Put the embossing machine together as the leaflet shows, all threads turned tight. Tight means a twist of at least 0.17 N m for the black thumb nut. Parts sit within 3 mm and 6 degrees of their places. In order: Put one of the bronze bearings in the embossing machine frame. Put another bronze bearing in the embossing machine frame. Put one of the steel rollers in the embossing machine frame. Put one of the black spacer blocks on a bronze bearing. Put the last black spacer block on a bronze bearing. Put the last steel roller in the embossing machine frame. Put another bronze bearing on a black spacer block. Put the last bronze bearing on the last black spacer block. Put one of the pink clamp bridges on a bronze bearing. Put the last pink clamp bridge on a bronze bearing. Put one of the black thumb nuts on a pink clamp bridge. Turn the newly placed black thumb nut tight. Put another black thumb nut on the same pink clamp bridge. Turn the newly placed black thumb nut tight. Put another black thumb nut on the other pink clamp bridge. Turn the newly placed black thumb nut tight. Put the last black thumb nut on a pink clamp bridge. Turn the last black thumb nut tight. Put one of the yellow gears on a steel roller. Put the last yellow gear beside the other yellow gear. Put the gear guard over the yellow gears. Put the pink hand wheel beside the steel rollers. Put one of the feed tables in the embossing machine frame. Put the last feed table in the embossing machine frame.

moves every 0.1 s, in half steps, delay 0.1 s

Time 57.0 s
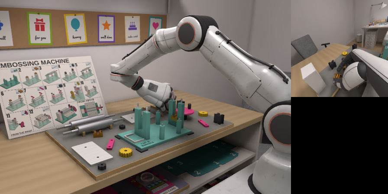C515 R528586551528571565592500460013t521542677i525590678m506562606r486557594l470556584e543500451

hold
R503510500t500506500i499499500
R503508500503502500500
Rt500506500
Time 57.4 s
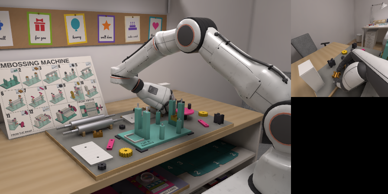C515 R528589551527572564592500461012t521543677i526590678m506562606r486557593l471556584e542501452

Rt500501500i500498500m499500500
Ri499498500
Ri499501500m501500500
Rt500506499i498498499m502500499
Rt501510497i499494498m502500496r500500496l500501497
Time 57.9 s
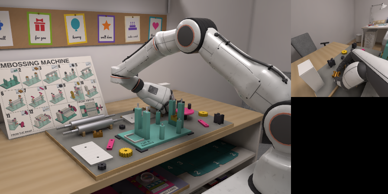C515 R528589551527573563592500460008t521547677i525590678m506562605r486557593l471556584e543502452

Rt501513496i500490497m501500495l500500496
Ri500490497m501500495r500500496l501500496
Rm501500496r500500496l500501496
Rm501500496r500500496
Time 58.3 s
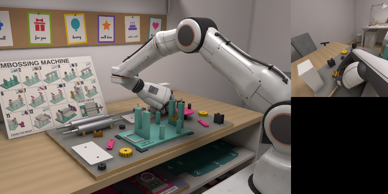C515 R528589551527573563592499461004t521550676i524590678m508562600r486557590l471556581e543501452

Rm500500496r500500496l500501497
Ri500490497m500500496r499501496l500501497
Rm500500496r499501496l500501497
R501492501504500499500m501500496r500501496l500501497
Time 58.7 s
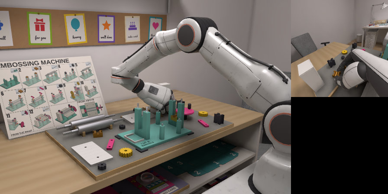C515 R528589551527573563592500461004t521550676i523589678m509562595r486557585l470558577e543501452

R501470501504494499500m501500496r500501496l500501497
R506444503506482500500
R511426503503462500500t500509498i501491498m500501497r499502498l500501498
R514420506503450500500t500510498i501490498m499502498
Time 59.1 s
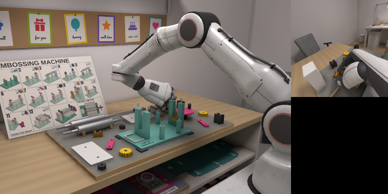C515 R528583552522571566595500468005t521550676i522589677m510562591r486559581l470559573e545495448

R515420507501444501500r499502499
R515420507500442500500t501510497i502490497
R517418509499442499500
R515414510499440499500
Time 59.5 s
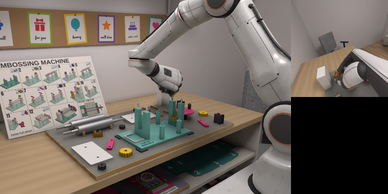C515 R529566554493571570600500510005t520550677i522589678m509564589r485560580l469560572e561474434

R514416509500440500500
R513418502500440500500
R507420493500442500500
R505428485500446500500
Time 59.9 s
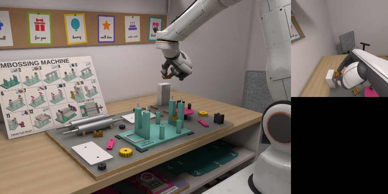C515 R530549555463572559585500553006t520550676i522589677m509564589r485560579l469560572e579463418

R500442480500456500500
R499456479500464500500
R498466480500472500500
R496474482500478500500
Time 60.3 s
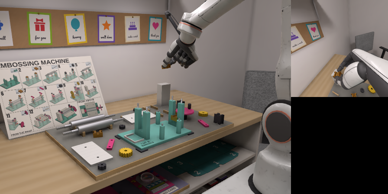C515 R529537550445572543562500579006t520550676i522589677m509564589r485560579l469560572e588460406

R495484483500480500500
R499486484501482501500
R499488484500484503500
R497488486500486500500
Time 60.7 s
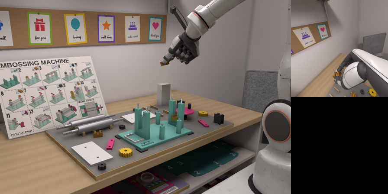C515 R527533546439572534549500587006t520550676i522589677m509564589r485560579l469560572e591459402

R496490487500488500500
R496492484500488500500
R496494484500486500500
R496492484500484500500
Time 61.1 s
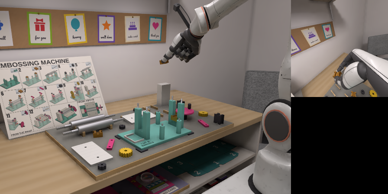C515 R526531543436572528540500591006t520550676i522589677m509564589r485560579l469560572e592459400

R495492483500484500500
R495492480500484500500
R493492476499480501500
R492492474499478501500
